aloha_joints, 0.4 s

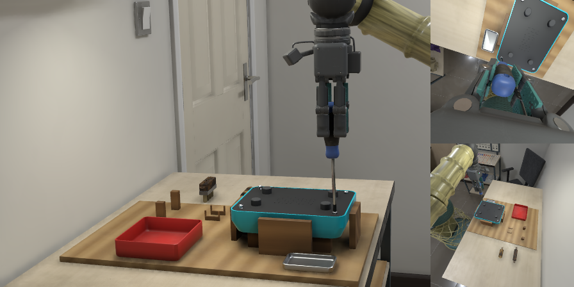R joints 118 21 92 114 -61 -90 -85, 509 112 1106, 0 1 -100, -2 -100 -1, 31. Torso joints 529. Base. Camera 394 1362 1339, 25 -95 -20, -97 -25 -4
[2.067, 0.359, 1.612, 1.984, -1.058, -1.571, -1.483, 0.27, 0.529, 0.000, 0.000, 0.000]

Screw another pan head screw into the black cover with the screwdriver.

[2.203, 0.354, 1.467, 1.992, -0.977, -1.449, -0.667, 0.00, 0.529, 0.000, 0.000, 0.000]
